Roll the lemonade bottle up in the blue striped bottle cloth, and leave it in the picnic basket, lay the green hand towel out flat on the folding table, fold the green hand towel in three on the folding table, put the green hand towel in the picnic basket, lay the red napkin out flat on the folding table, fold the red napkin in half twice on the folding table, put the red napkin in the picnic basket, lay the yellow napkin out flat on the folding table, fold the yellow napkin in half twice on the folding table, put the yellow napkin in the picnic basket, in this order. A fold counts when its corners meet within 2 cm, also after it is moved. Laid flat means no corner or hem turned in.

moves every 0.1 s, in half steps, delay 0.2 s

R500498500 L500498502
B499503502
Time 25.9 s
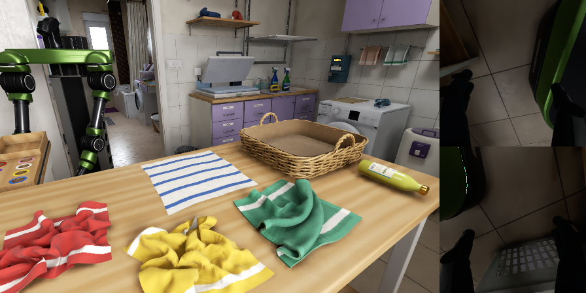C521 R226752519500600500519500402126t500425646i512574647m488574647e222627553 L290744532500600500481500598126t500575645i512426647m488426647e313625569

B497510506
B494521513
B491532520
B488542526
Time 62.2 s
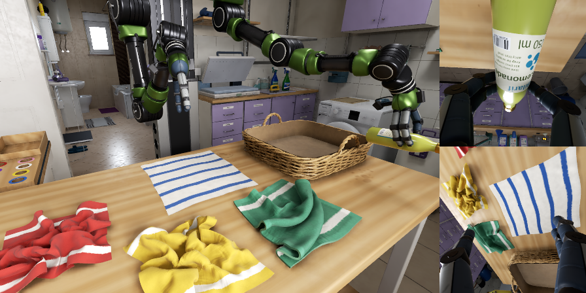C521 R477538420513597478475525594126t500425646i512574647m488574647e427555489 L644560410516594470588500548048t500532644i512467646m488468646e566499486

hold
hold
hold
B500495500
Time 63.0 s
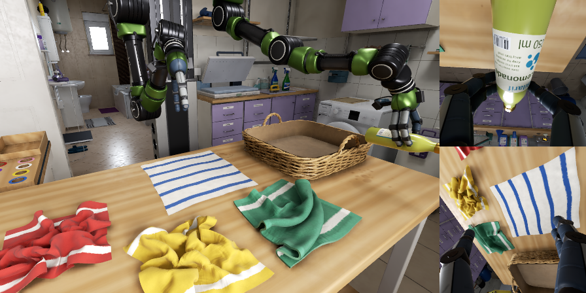C521 R475538418512597477475525594126t500425646i512574647m488574647e424554488 L641561408516594470587501548048t500532644i512467646m488468646e563498485

B498445499
B498450499
B498461500
B499477500
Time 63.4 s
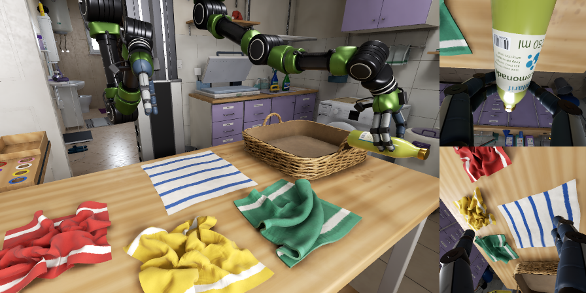C521 R452538406513597478476525594126t500425646i512574647m488574647e405554478 L619559395517594470588500548048t500532644i512467646m488468646e544498474

hold
hold
hold
hold
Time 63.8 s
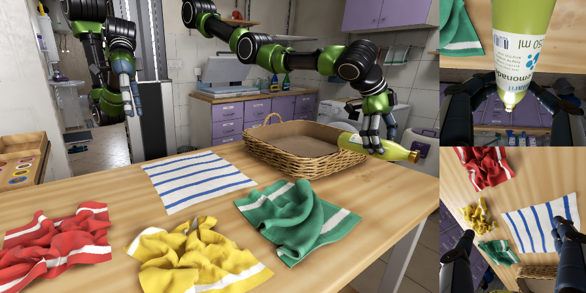C521 R445538402513597478476525594126t500425646i512574647m488574647e396554472 L612560392517594470588500548048t500532644i512467646m488468646e535498469

hold
hold
hold
hold
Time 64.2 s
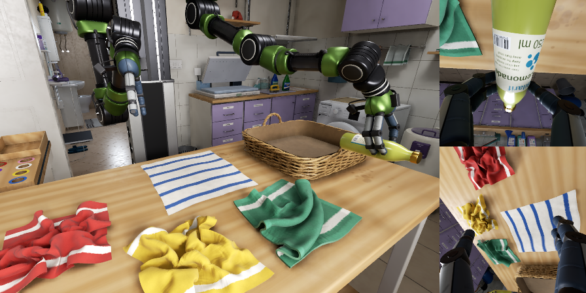C521 R447538403513597478476525594126t500425646i512574647m488574647e396554472 L613560393516594470588500548048t500532644i512467646m488468646e535498470

hold
hold
hold
hold
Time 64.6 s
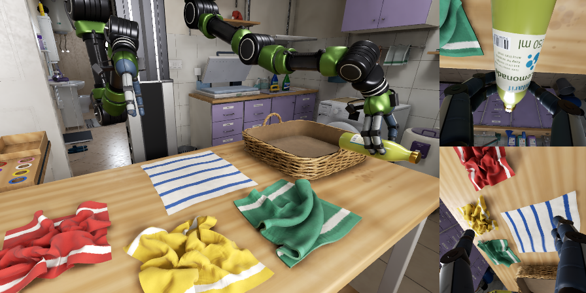C521 R446538403513597478476525594126t500425646i512574647m488574647e396554472 L613560392516594470588500548048t500532644i512467646m488468646e535498469

hold
R495504505t500502500i500498500m500498500 L460494490500508500500
R495508507502498502500t500511500i500489500m500489500 L427494476502516500500
R493514509t500512500i500488500m500488500 L397496466502522500500
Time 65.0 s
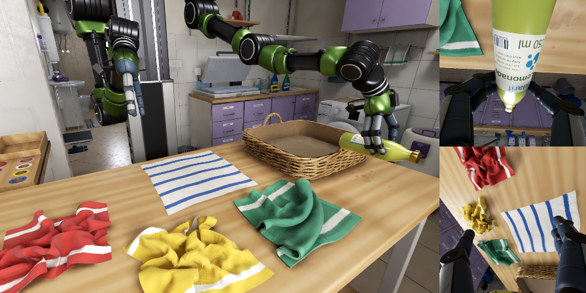C521 R446538403513597478476525594126t500425646i512574647m488574647e396554472 L613560392516594470588500548048t500532644i512467646m488468646e535498469

R491516510502496502500t500511499i500489499m500489499 L387496466502524500500
R490518512t500510499i500490499m500490499 L383498469502524500500
R490516512502496502500t500511500i500489500m500489500 L384498473502524502500
R490518514t500512500i500488500m500488500 L387500478502526502500
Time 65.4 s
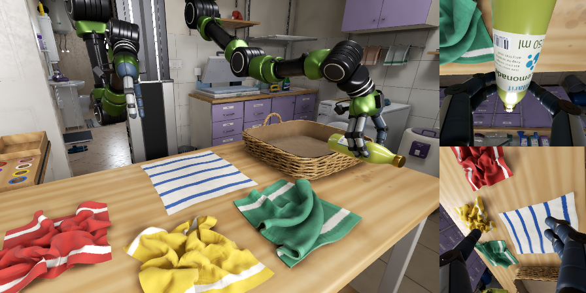C521 R446540404512597479474524594105t500438646i512560647m488560647e394555474 L598560387513594469592500538048t500532644i512467646m488468646e528508470

R492518513502498502500t500513500i500487500m500487500 L390500484502526502500
R492518513502498502500t500512500i500488500m500488500 L393502489500526502500
R492520515502498502500t500512500i500488500m500488500 L395502493500526500500
R490520516502496502500t500512500i500488500m500488500 L400502496502526500500
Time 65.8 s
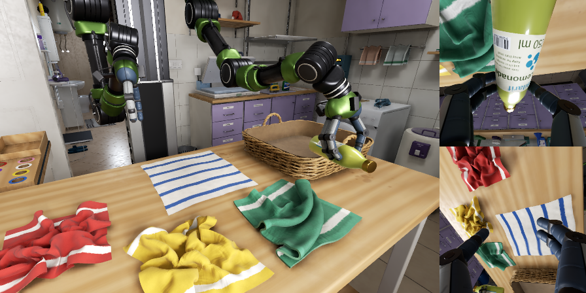C521 R444543406512597480473522594076t500453645i512546646m488546646e392555477 L581561383508594468597500525048t500532644i512467646m488468646e519518472

R490520516502496502500t500504500i500497500m500497500 L403502500502526500500t500478494i500521494
R490520516505496503500t500514498i500490499m500490499 L404502508502530502500
R490522516505496503500t500501500i500499500m500499500 L405504516502534502500
R490522516505494503500t500513497i500490498m500490498 L406504522502536500500
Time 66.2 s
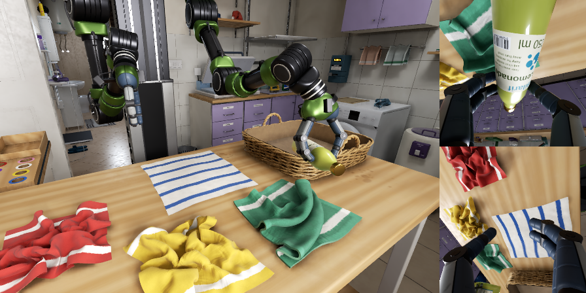C521 R443547408511598482471521593055t500464645i512536647m488536647e389555480 L565562382504595468599499511048t500532645i512467646m488468646e511526475

R491524518505494503500t500498501i500499501m500499501 L405506528502538500500
R491524518505494503500 L403508536502538500500
R491524518505494503500i500502501m500502501 L402508543502538500500
R491524518505494503500i500501500m500501500 L401510549502538500500
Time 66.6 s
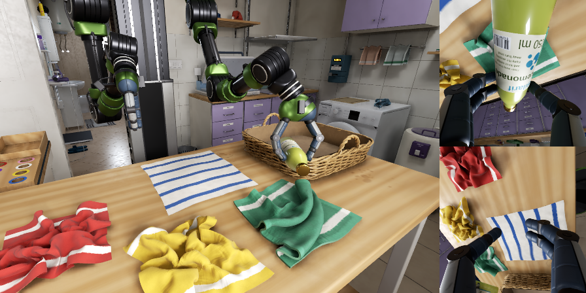C521 R442551410509598485468517593041t500471645i512529646m488529646e386555482 L550563385498595468600499491048t500532645i512467646m488468646e504533481

R491526520505494503500 L401512553502540500500
R491526520505494503500 L400514559502540500500
R491528522505494503500 L401514561502540502500
R491528522505494503500 L401514565502538502500
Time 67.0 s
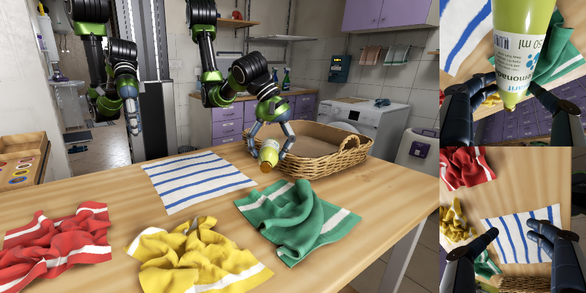C521 R441555413508599488464514592046t500468646i512531647m488531647e383555485 L534565392492595470596499471048t500532645i512467646m488468646e498541491

R489528522505494503500 L401516565504538499500
R489530522505494505500 L404518567504538499500
R490530524505494505500 L406520566504538499500
R490532524505494503500 L410520566502538500500
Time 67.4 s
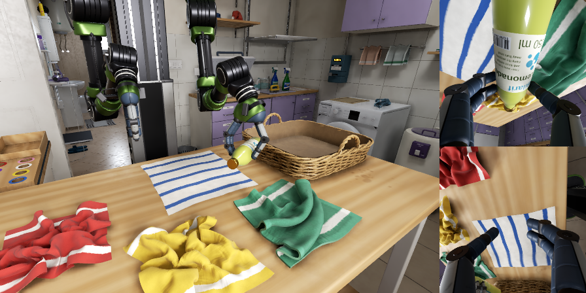C521 R439559416506599491461511591046t500468646i512531647m488531647e380555489 L518568402486595473587499451048t500532645i512467646m488468646e492548502

R490532526505494503500 L411522563502538500500
R488534528505492503500 L413524563502538500500
R489536530505490505500 L415526561502536500500
R489540534507490505500 L417532562502534500500
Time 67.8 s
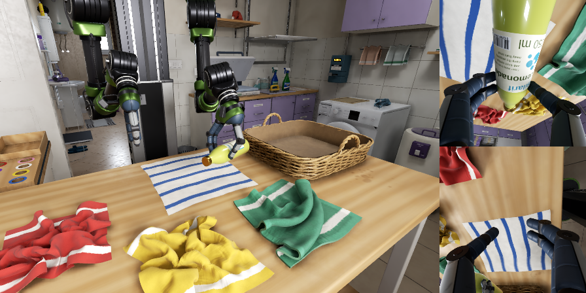C521 R438565419504600493458508590046t500468646i512531647m488531647e377554492 L504572412481596478575500434048t500532645i512467646m488468646e487552513

R490542538507490505500 L419536562502534500500
R489544542507490505500 L421542564502534500500
R491542542507490505500 L427542561502532498500
R493530532505492503500 L447530545502524498500
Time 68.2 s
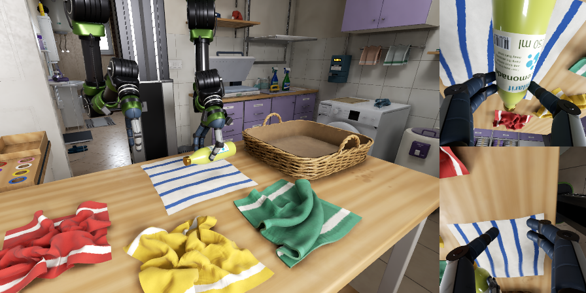C521 R436571425502600497453503588046t500468646i512531647m488531647e372553496 L490578422477596482561500421048t500532645i512467646m488468646e484554525

L470516527
R497506509
hold
hold
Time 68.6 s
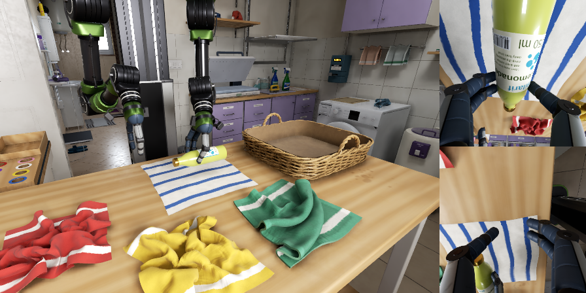C521 R435576429500600499449500586046t500468646i512531647m488531647e368551500 L482583429476596486551500414048t500532645i512467646m488468646e482555534

hold
hold
hold
L500498502
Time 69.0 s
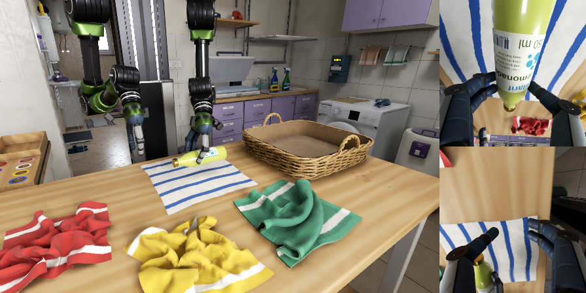C521 R435576429500600500449500586046t500468646i512531647m488531647e367551500 L482583429476596486551500414048t500532645i512467646m488468646e482555534

R499498504 L502498500
hold
hold
hold
hold
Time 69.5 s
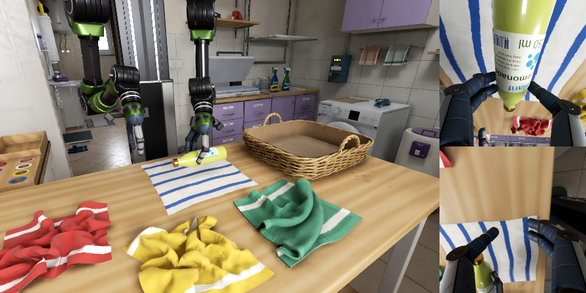C521 R435576429500600500449500586046t500468646i512531647m488531647e367551500 L482583428476596486551500414048t500532645i512467646m488468646e482555534

R500498502 L499508506
L497520509
L496530513
L496532513
L497522509
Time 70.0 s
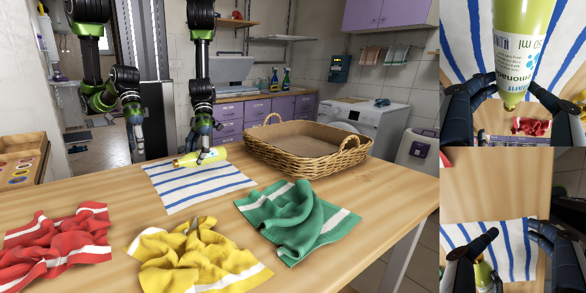C521 R435576429500600500449500586046t500468646i512531647m488531647e367551500 L482585429476596486551500414048t500532645i512467646m488468646e482555534

hold
L499502504
hold
hold
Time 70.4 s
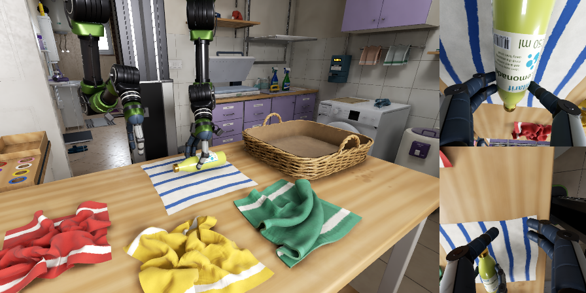C521 R435576429500600500449500586046t500468646i512531647m488531647e367551500 L482589430476596486551500414048t500532645i512467646m488468646e482555537

hold
hold
L500500502
L500502502
L500504502
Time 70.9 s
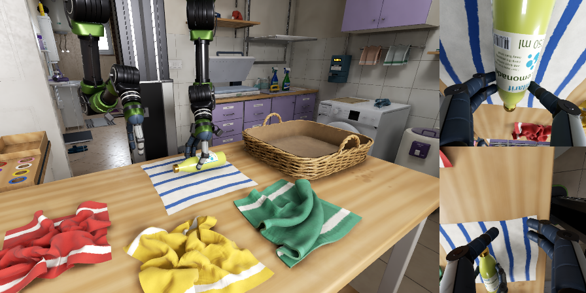C521 R435576429500600500449500586046t500468646i512531647m488531647e367551500 L482589430476596486551500414048t500532645i512467646m488468646e482555537

L500504502
L498504502
L498504502
L498504502
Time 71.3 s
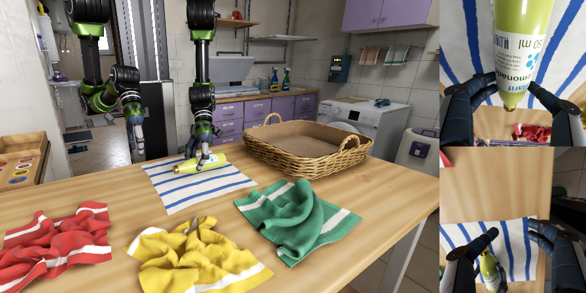C521 R435576429500600500449500586046t500468646i512531647m488531647e367551500 L482591430476596486551500414048t500532645i512467646m488468646e482555537

L500504502
L500504502
L500504502
L500504502
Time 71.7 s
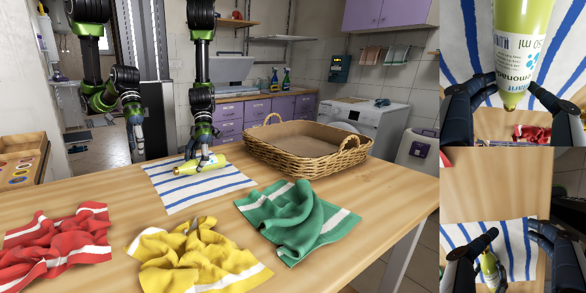C521 R435576429500600500449500586046t500468646i512531647m488531647e367551500 L482592430476596486551500414048t500532645i512467646m488468646e482555538

L498504502
L498506502
L500496502
hold
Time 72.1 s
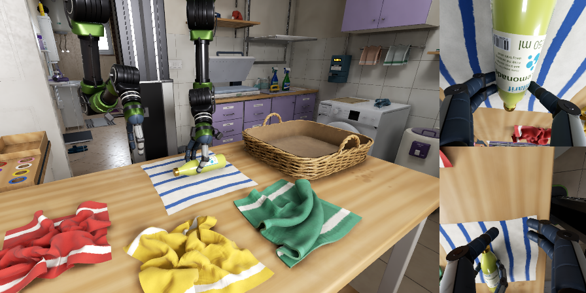C521 R435576429500600500449500586046t500468646i512531647m488531647e367551500 L482592430476596486551500414048t500532645i512467646m488468646e482555538

hold
hold
hold
hold
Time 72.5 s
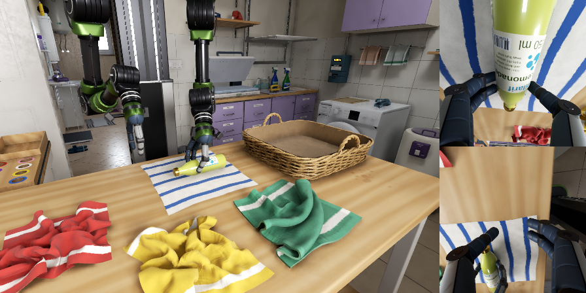C521 R435576429500600500449500586046t500468646i512531647m488531647e367551500 L482592430476596486551500414048t500532645i512467646m488468646e482555538

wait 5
L498500502t500488498i500512497m500511498
Lt500499500i500501500m500501500
Lt500501500i500499500m500499500
Lt500502500i500497500m500497500
L498502502t500503500i500496500m500496500
Lt500507500i500493500m500493500
Lt500513500i500489500m500487500
Lt500511500m500490500
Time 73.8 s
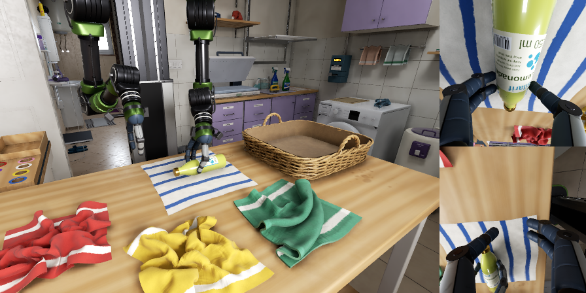C521 R435576429500600500449500586046t500468646i512531647m488531647e367551500 L482592430476596486551500414054t500535645i512464646m488465646e482555538

hold
hold
hold
hold
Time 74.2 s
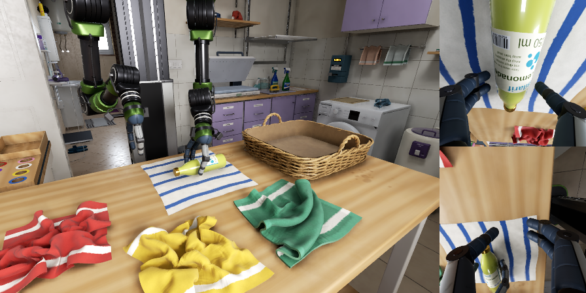C521 R435576429500600500449500586046t500468646i512531647m488531647e367551500 L482593430476596486551500414076t500547645i512454646m488454646e482555538

L503484504
L505470505
L507456507
L507452507
L507452507
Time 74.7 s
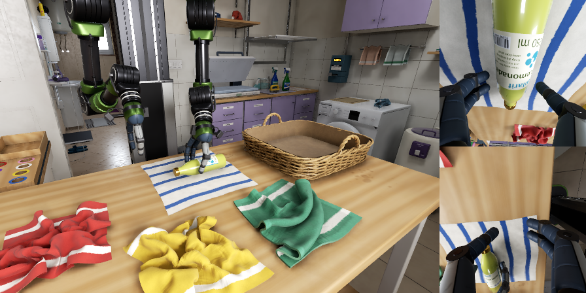C521 R435576429500600500449500586046t500468646i512531647m488531647e367551500 L482590430476596486551500414077t500548645i512453646m488454646e482555538

L507454507
L505466507
hold
hold
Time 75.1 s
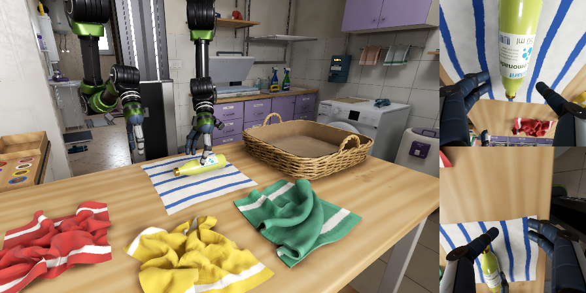C521 R435576429500600500449500586046t500468646i512531647m488531647e367551500 L484583431476596486551500414077t500548645i512453646m488454646e482555536

hold
hold
R507508517 L502494524501500496500t500495500i500504500m500505500
R515516532 L504490546505500491500t500487500i500512500m500513500
R521522543 L503488566506500487500i500512500
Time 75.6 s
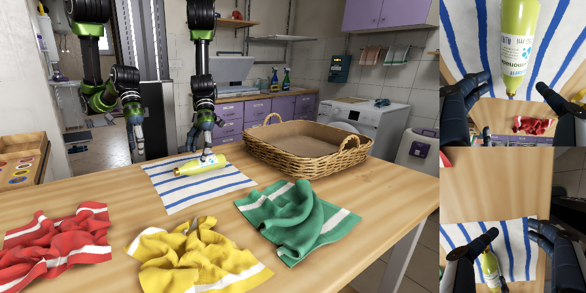C521 R435576429500600500449500586046t500468646i512531647m488531647e367551500 L484581432476596486551500414077t500548645i512453646m488454646e482555536

R522524547 L502488573508500485500t500489500i500512500m500511500
R520526545 L502492575508500485500i500505500m500504500
R519526543 L502496571508500487500t500498500m500502500
R519524539 L500502571508500487500t500494499i500504499m500504499
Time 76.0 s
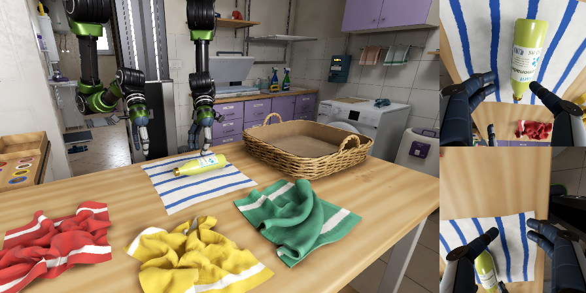C521 R438579435500600500449500586046t500468646i512531647m488531647e363550499 L484580440482598489551500414053t500536645i512465647m488466646e482555542

R516524538 L499506569508500488500t500486497i500511498m500511498
R516524536 L499512569508500488500t500497500i500503500m500502500
R514524536 L497518569508500488500t500504501i500498501m500498501
R513522532 L497528567506500489500t500508502
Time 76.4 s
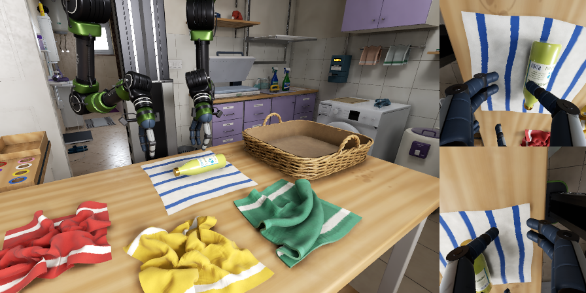C521 R441583441500600499449500586046t500468646i512531647m488531647e359550497 L485580451489599493551499414040t500528644i512470646m488471645e482554551

R513522530 L495534568506500489500
R511522529 L495540566506500489500
R510522525 L494542562507500491500
R505516517 L495534545505500493500
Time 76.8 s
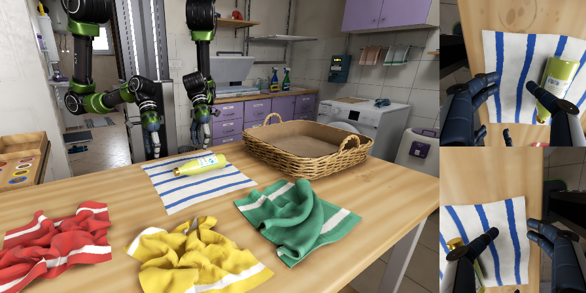C521 R443586446500600500449500586046t500468646i512531647m488531647e357549494 L485584461496600496551499414045t500532645i512469647m488470646e484552561

hold
hold
R500500502
hold
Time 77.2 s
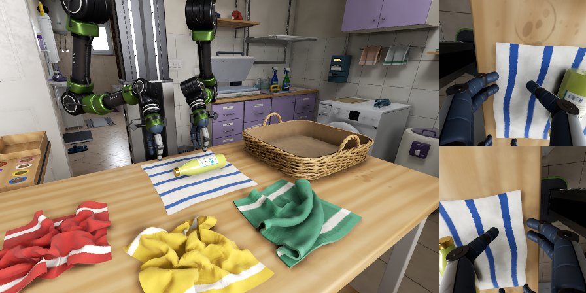C521 R444589449500600500449500586046t500468646i512531647m488531647e355549492 L484589469500600499551499414046t500532645i512469647m488469646e486550569

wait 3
R500500500
L500500498
R500500498
hold
R500500500
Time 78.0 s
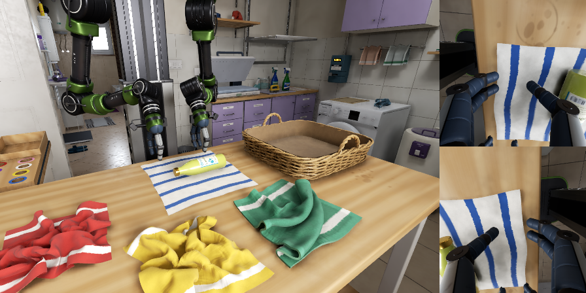C521 R444589449500600500449500586046t500468646i512531647m488531647e355549492 L484590470500600500551500414046t500532645i512469647m488469646e486550569

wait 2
R500508500 L500508500
R502518498 L502518500
R502526498 L502526498
R502528498 L502526498
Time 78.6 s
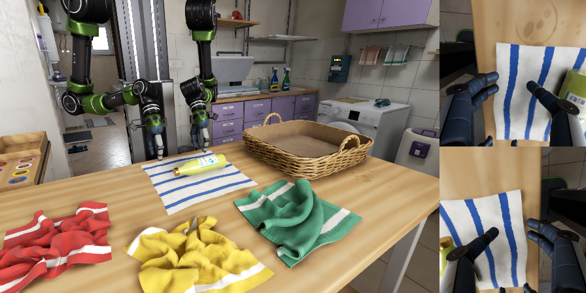C521 R444590449500600500449500586046t500468646i512531647m488531647e355549492 L484590469500600500551500414046t500532645i512469647m488469646e486550569

R502520498 L502520498
hold
hold
hold
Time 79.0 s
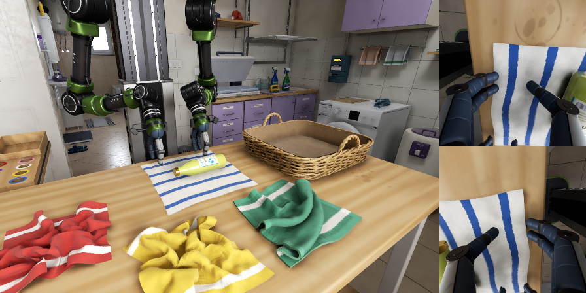C521 R445594449500600500449500586046t500468646i512531647m488531647e355549493 L484594469500600500551500414046t500532645i512469647m488469646e486550569

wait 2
R500502500 L498502502
R500504500 L498506502
R500506500 L500508500
R500508502 L500508500
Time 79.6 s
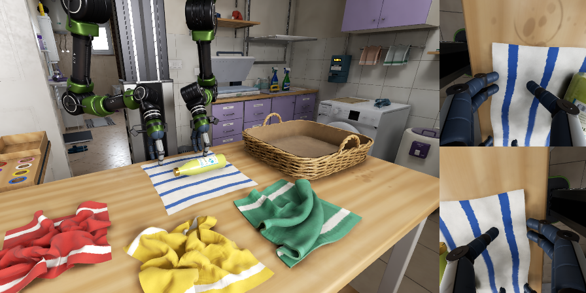C521 R445594448500600500449500586046t500468646i512531647m488531647e355549493 L484595469500600500551500414046t500532645i512469647m488469646e486550569

R498508502 L500508500
R498508502 L500508500
R498508500 L500508500
R498508500 L500508500
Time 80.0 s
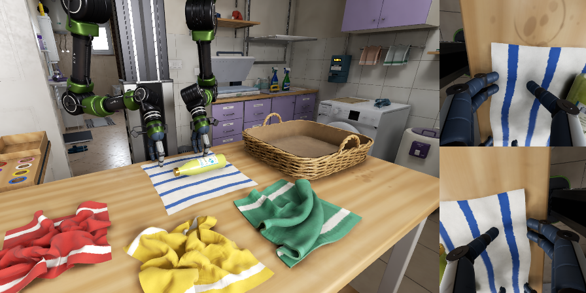C521 R445596448500600500449500586046t500468646i512531647m488531647e355549493 L484596469500600500551500414046t500532645i512469647m488469646e486550569

R500510500 L498508502
R500508500 L498508502
R500508500 L498510502
R500500500 L500500500
